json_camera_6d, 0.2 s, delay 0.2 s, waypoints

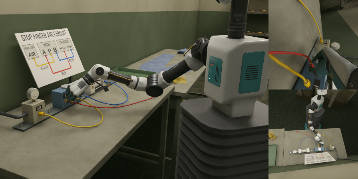R -348 62 1366, -62 61 50, -40 30 -87, 4, tips 17 33 124, 16 59 125, 7 45 62, -10 43 56, -22 41 51. Base. Camera 557, 3 -95 -31
{"arm": {"position": [-0.348, 0.062, 1.366], "rotation": [0.676, 0.734, -0.060, -0.402, 0.300, -0.865], "gripper": 0.004, "thumb": [0.017, 0.033, 0.124], "index": [0.016, 0.059, 0.125], "middle": [0.007, 0.045, 0.062], "ring": [-0.010, 0.043, 0.056], "little": [-0.022, 0.041, 0.051]}, "base": [0.000, 0.000, 0.000]}

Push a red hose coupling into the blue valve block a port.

{"arm": {"position": [-0.352, 0.059, 1.367], "rotation": [0.675, 0.736, -0.060, -0.404, 0.300, -0.864], "gripper": 0.000, "thumb": [0.018, 0.051, 0.118], "index": [0.019, 0.043, 0.119], "middle": [0.007, 0.045, 0.063], "ring": [-0.010, 0.043, 0.056], "little": [-0.022, 0.041, 0.051]}, "base": [0.000, 0.000, 0.000]}
